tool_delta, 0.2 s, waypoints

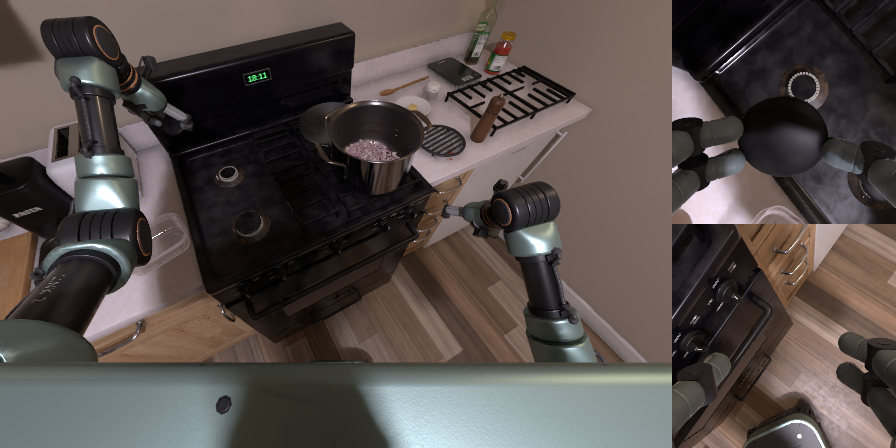R 325 545 355, 8 89 45, 91 12 -39, 73, tips 0 -46 145, 12 45 147, -12 45 147. L -406 406 557, -1 92 40, 96 12 -24, 48, tips 0 33 132, 12 -33 134, -12 -32 134. Base. Head 0 57. Camera 1582, 0 84 54, 100 0 0

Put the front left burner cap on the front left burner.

R500501500500499499499t500500500i500499500m500499500 L499501498500500501486t500479489i500518493m500516495 B552514396
